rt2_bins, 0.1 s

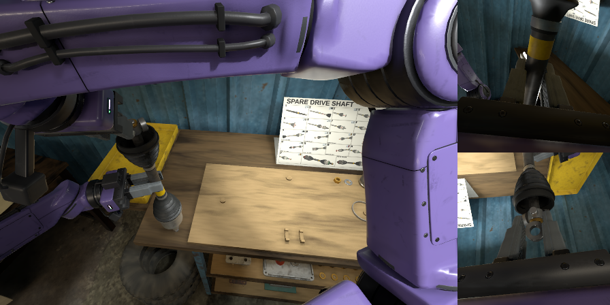R 439 34 504, 58 -22 -79, 34 94 -1, 26. L 492 10 290, -16 -99 1, 99 -16 0, 25. Base. Head -23 45. Camera 126 -32 714, 65 -28 -71, -40 -92 0

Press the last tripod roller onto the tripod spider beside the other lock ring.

0 128 128 128 128 128 128 255 128 128 128 128 128 128 216 128 128 128 128 128
